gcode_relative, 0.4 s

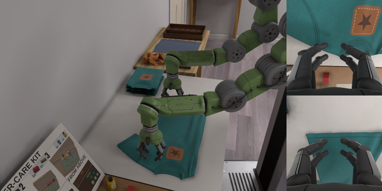R 488 -133 56, -1 0 -100, -97 25 1, 33, tips 18 -25 147, 18 24 147, -18 25 147, -18 -25 147. L 590 265 56, 0 0 -100, -97 25 0, 33, tips 19 24 147, 18 -25 147, -18 -25 147, -18 25 146. Base. Camera 538 1052 916, 8 -82 -57, -100 -6 -5

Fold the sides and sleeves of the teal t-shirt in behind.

T1 G91 G1 X4.8 Y-1.6 Z-24.5 A0.0 B0.0 C0.0 S32.5
T2 G91 G1 X4.8 Y-1.3 Z-24.7 A0.0 B0.2 C0.0 S33.2
